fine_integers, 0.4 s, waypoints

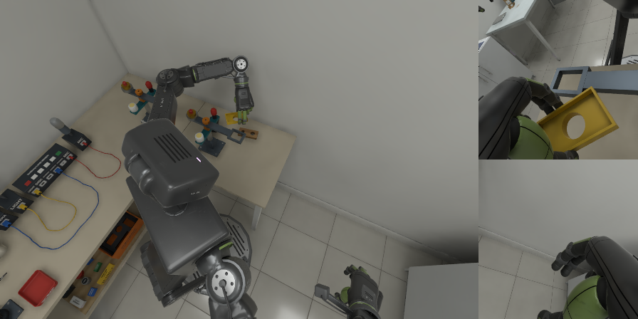R 302 -411 303, 0 0 -100, 97 26 0, 53, tips 15 13 124, 24 81 125, 6 81 125, -10 40 66, -21 39 60. L 427 316 231, -8 -2 -100, 36 93 -4, 52, tips 15 -14 124, 23 -80 125, 6 -81 125, -10 -42 56, -22 -42 51. Base. Camera 68 -233 1017, 26 40 -88, 83 -55 -1
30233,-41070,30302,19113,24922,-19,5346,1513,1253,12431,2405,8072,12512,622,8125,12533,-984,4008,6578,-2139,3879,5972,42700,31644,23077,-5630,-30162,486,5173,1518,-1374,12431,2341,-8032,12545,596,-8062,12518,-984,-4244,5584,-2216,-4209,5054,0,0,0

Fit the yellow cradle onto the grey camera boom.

30220,-41081,30297,19106,24917,-15,5366,1504,1269,12431,2402,8078,12510,626,8142,12536,-992,4068,6551,-2076,3888,5908,39157,26598,25729,-12092,-27842,704,3688,1804,-5011,11421,2185,-6018,12216,551,-6257,12022,-999,-4174,5628,-2185,-4211,5049,0,-5,-4
